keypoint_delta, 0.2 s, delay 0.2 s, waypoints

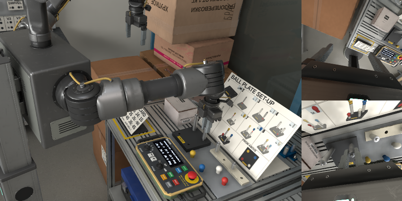R 292 767 1014, 0 100 0, 43 0 -90, 17. L -44 485 1324, 0 100 0, 61 0 -79, 110. Base. Camera 862, 3 53 85, 100 -6 0

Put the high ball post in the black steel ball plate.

R500512500507499485493499515 L500500501 B500500500
